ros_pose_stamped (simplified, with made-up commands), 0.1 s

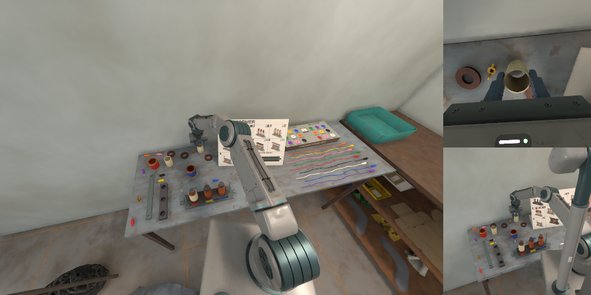R 657 373 59, 9 3 -100, 32 -95 0, 42. Base. Head 6 49. Camera 2 158 809, 66 7 -75, 10 -99 0
pose: {position: {x: 0.6573, y: 0.3728, z: 0.0587}, orientation: {x: -0.986, y: -0.162, z: -0.048, w: 0.007}}
gripper: {position: 0.0420}
base: {forward: 0.0000, left: 0.0000, turn_left: 0.000}
head: {pan: 0.101, tilt: 0.850}

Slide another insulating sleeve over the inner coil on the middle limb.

pose: {position: {x: 0.6378, y: 0.3663, z: 0.0937}, orientation: {x: -0.986, y: -0.163, z: -0.048, w: 0.007}}
gripper: {position: 0.0361}
head: {pan: 0.103, tilt: 0.851}
